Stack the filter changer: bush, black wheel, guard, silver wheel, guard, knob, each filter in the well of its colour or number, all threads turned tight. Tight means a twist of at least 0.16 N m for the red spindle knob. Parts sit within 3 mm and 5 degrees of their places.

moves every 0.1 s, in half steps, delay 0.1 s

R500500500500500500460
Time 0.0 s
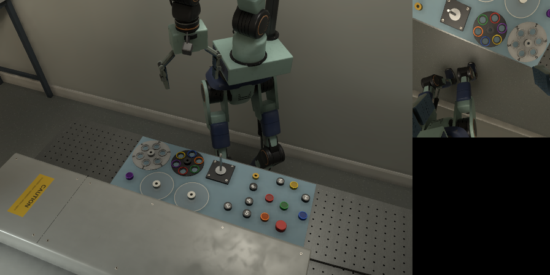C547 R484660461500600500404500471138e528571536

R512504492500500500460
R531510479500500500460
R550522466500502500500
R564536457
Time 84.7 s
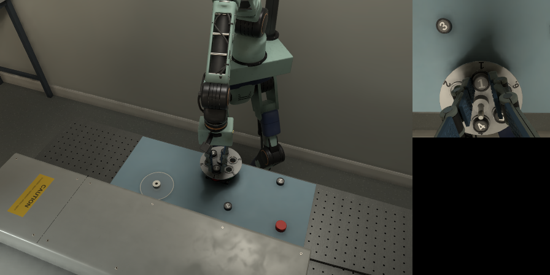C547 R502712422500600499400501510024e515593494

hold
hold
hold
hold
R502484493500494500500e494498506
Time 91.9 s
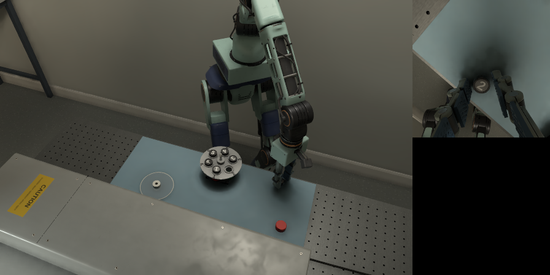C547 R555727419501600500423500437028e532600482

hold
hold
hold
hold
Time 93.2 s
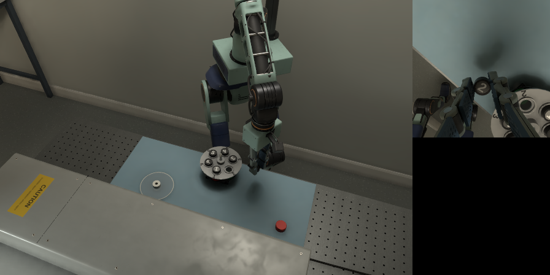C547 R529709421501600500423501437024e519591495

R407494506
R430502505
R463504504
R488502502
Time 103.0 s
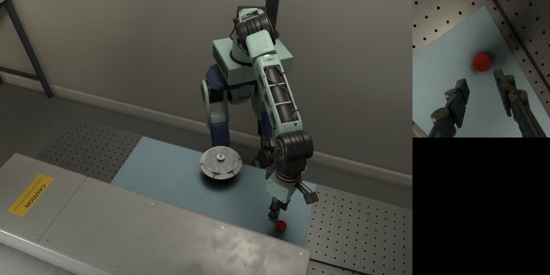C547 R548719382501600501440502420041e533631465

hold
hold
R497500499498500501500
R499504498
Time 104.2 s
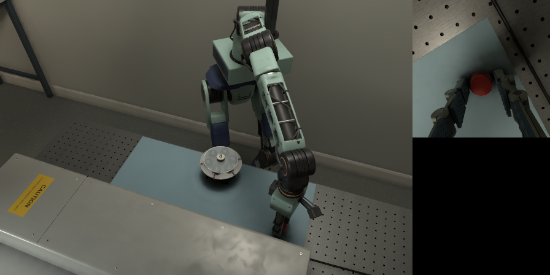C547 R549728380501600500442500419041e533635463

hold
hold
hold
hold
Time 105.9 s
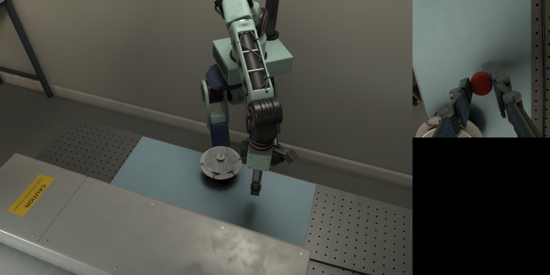C547 R528706405501600499485499401031e513601486

R439476574503468501500
R439478574502470499500
R437482575502468499500
R439488574502468499500e469468564
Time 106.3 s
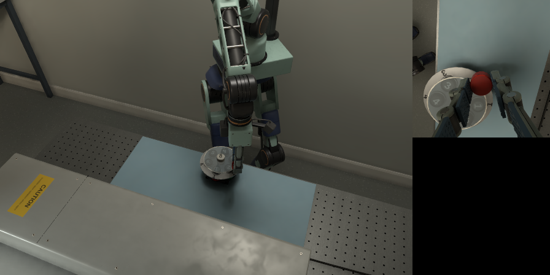C547 R514701421501600500509500400031e507591500

R451498561503474501500e473480550
R463508546503476501500e479488532
R479508524500454500500
R494504506500430500500
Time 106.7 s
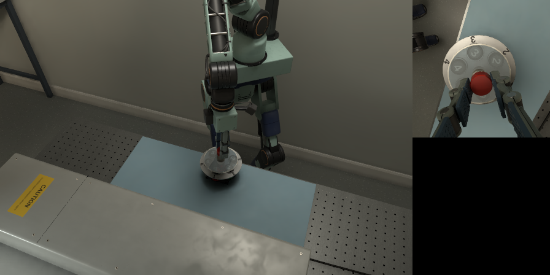C547 R506701432501600500535500406031e501588508

R500502500503420501500
R500500500503416501500
R498500501500416500500
R500500500499416498500
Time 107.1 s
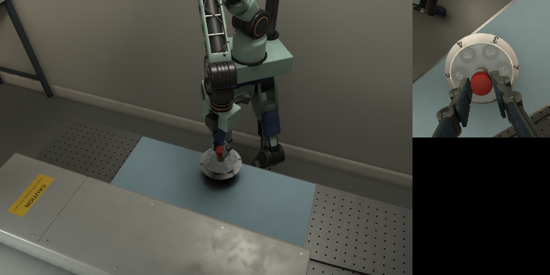C547 R506702432500600501583501444031e496591509

R500500500499418498500
R500500500500422500500
R500500500500450500500
R500500500500482500500
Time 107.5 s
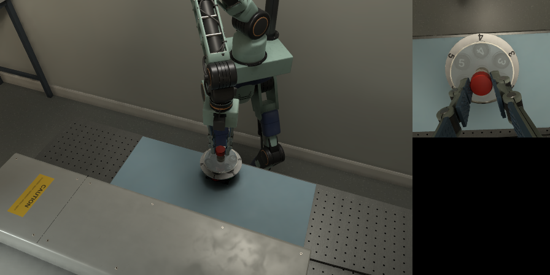C547 R506702432500600501600500492031e492593509

hold
hold
R500506500
R502510499
R502512499
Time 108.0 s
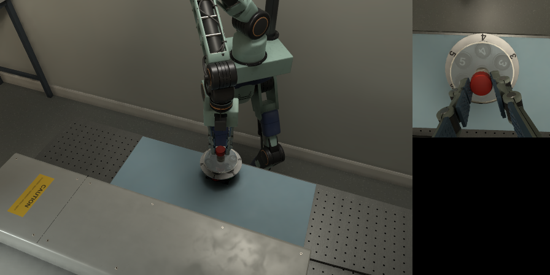C547 R506702432500600501600500493031e492594509

R500512500
R500512500
R500508500500506500500
R500502500500544500500
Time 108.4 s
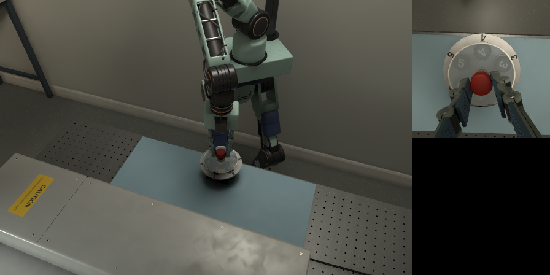C547 R506705432500600501600500493031e491594508

R500502500500584500500e523488499
R500502500500602500500
R500502500500606500500
R500502500500608500500
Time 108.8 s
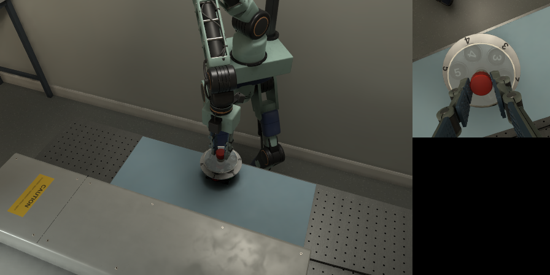C547 R506705432500600501578500437031e497591507

R500500500500606500500
R500502500500608500500
R500502500500608500500
R500502500500606500500
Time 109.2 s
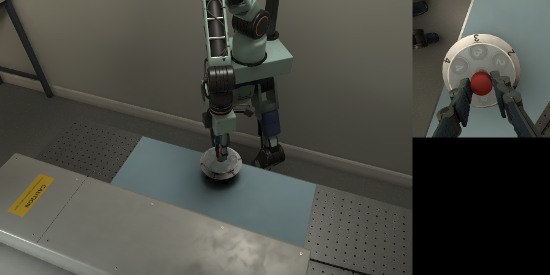C547 R506705432501600500509500400031e505588506

R500502500500606500500e526490495
R499502498500606500500
R499502498500608500500
R499502498500608500500
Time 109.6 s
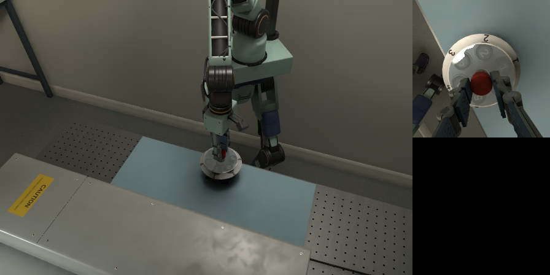C547 R506705432501600500435501424031e511586505

R499502498500606500500
R499502498500606500500
R499502498500606500500
R499502498500606500500e521498495
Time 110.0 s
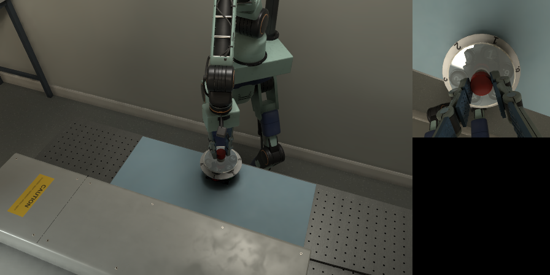C547 R506705432501600499400501494031e517585504

R499502498500606500500
R499502498500606500500
R499502498500606500500
R499502498500606500500
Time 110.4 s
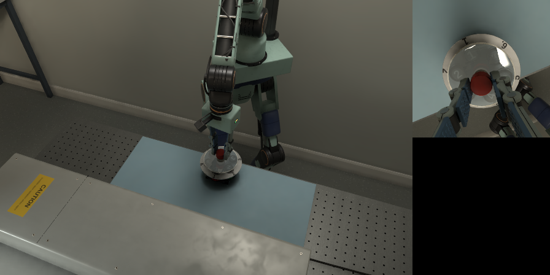C547 R506705432500600499426501567031e522585502

R499502498500606500500
R499502498500606500500
R499502498500608500500
R499502498500608500500e520500495
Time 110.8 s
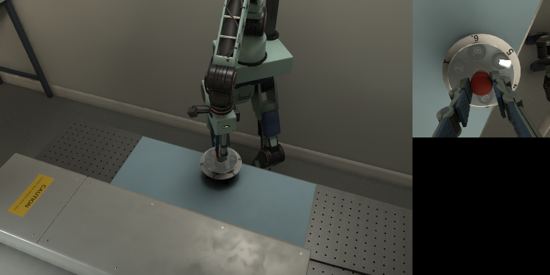C547 R506705432500600499496501600031e528585501

R499500498498606501500
R500502500500608500500
R500502500500606500500
R500502500500606500500
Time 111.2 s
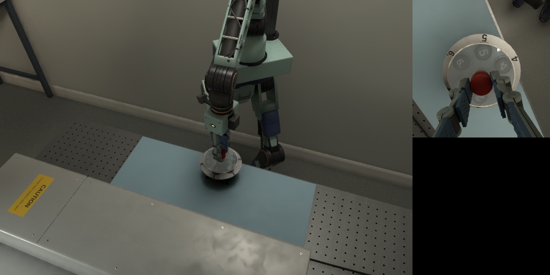C547 R506705432500600500569500573031e533585499

R500502500500606500500
R500502500500606500500
R500502500500602500500
R500500500500564500500
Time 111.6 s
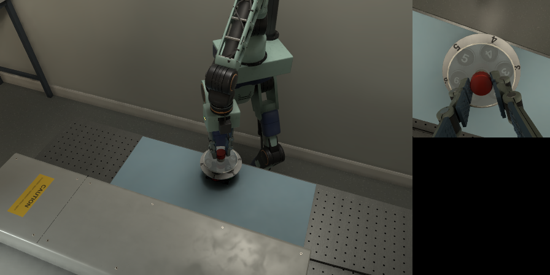C547 R506705432500600500599500513031e537586498

R500500500500524500500
hold
hold
R500500500500498500510
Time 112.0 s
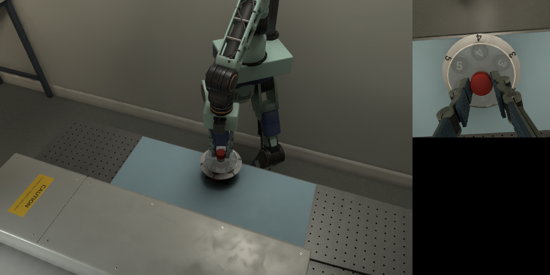C547 R506705432500600500599500483031e540587497

R500500500500498500508
hold
hold
R500500500500494500500
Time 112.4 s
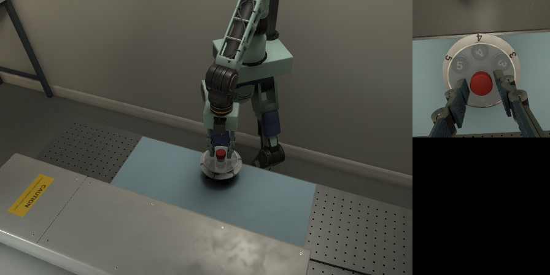C547 R506705432500600500599500484041e540587497

R500500500500456500500
R500500500500416500500e473494507
R498500501500396500500
R497500499500392500500
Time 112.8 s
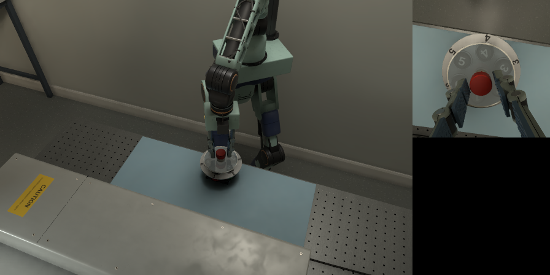C547 R506705432500600500597500526039e535586498

R500500500500394500500
R500500500500394500500
R500500500500394500500
R500500500500394500500
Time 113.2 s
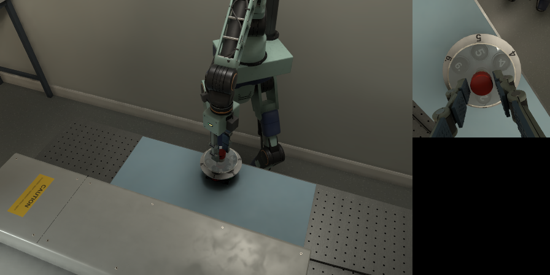C547 R506705432499600500550501587039e530585500

R500500500500394500500
R500500500500394500500e470498510
R500500500500392500500
R500500500500394500500
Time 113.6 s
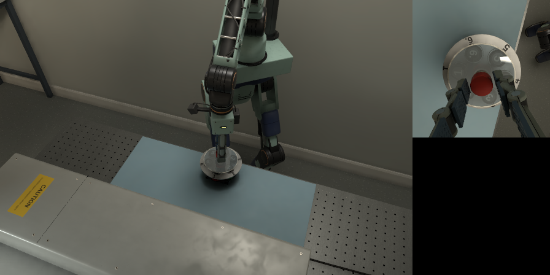C547 R506705431500600499472501596039e524585502

R500500500500396500500
R500500500500394500500
R500502500500392500500
R500502500500394500500
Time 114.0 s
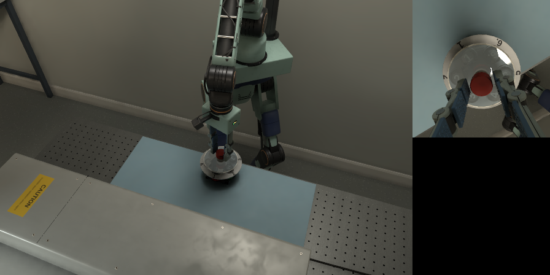C547 R506705431500600499412501548039e519585503

R500500500500394500500
R500498500500394500500
R500500500500394500500e467506507
R500500500500394500500
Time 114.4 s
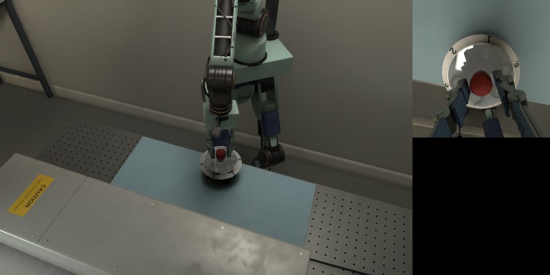C547 R506705431501600499402500480039e515585504

R500500500500392500500
R502500499500392500500
R500500500500394500500
R500500500500394500500
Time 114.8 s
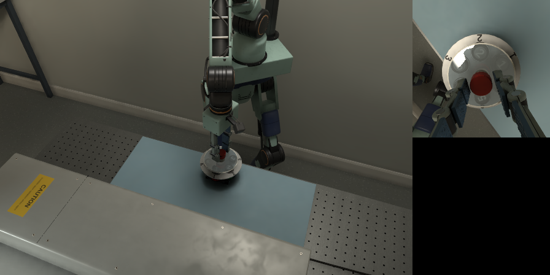C547 R506705431501600500455500411039e507587506

R500500500500394500500
R500500500500394500500
R500500500500394500500e464514506
R500502500500392500500
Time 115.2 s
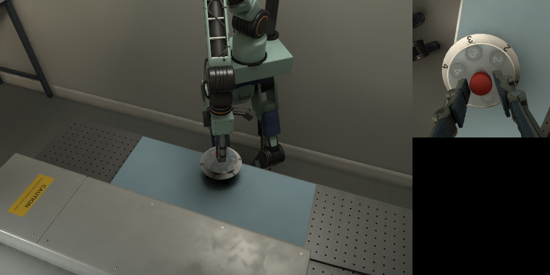C547 R506705432501600500521500402039e503589506

R498500501498394501500
R500500500500394500500
R501500502500394500500
R500502500500402500500
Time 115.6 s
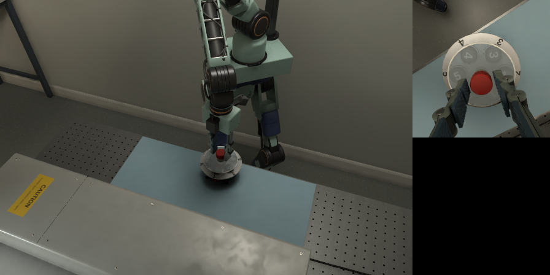C547 R506705432500600501585500448039e495592507

R500500500500438500500
hold
hold
R500500500500502500481
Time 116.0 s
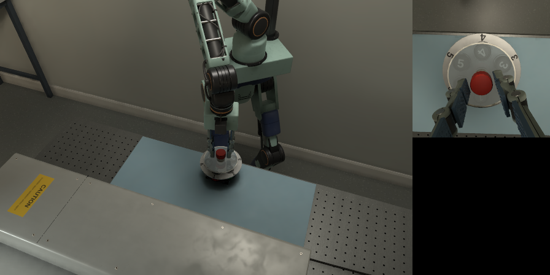C547 R506705432500600500600500493039e491595508

hold
R500500500500500500500
hold
hold
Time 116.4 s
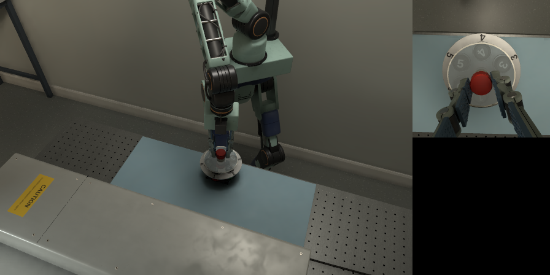C547 R506705432500600500600500493031e491595508

hold
R500500500500508500500
R500502500500544500500
R500502500500584500500e522488497
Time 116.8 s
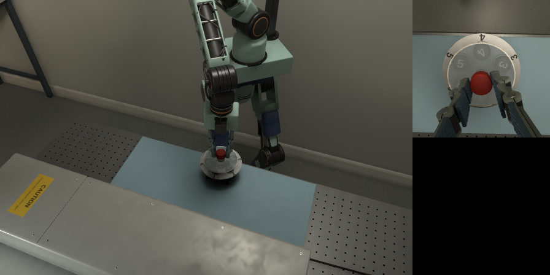C547 R506705432500600500599500486031e492594508

R500502500500602500500
R500502500500606500500
R500502500500606500500
R500502500500608500500
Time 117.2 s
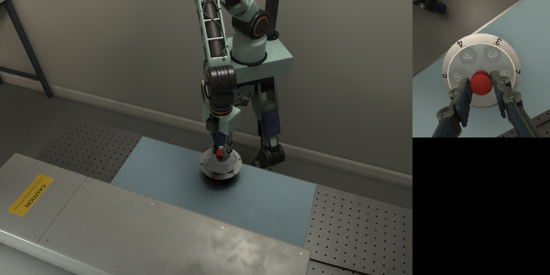C547 R506705432500600500562500422031e499590507

R500502500500606500500
R500502500500606500500
R500502500500606500500
R502502499500606500500
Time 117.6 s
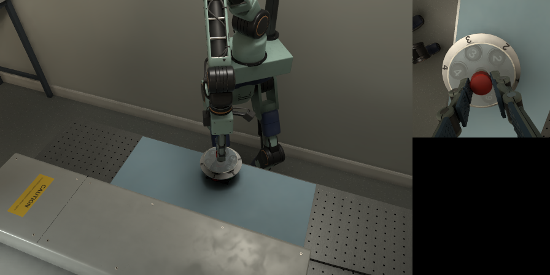C547 R506705432501600500498500400031e505588506

R501502497500606500500
R499502498500606500500e522494497
R499502498500606500500
R499502498500606500500
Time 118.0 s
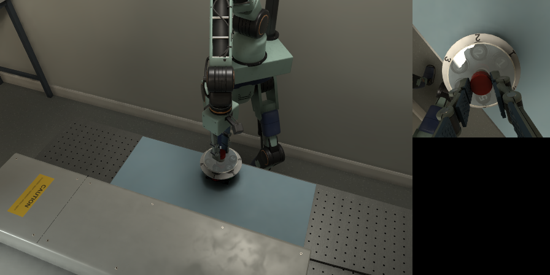C547 R506705432501600500420501439031e512586505

R499502498500606500500
R499502498500606500500
R499502498500606500500
R499502498500606500500
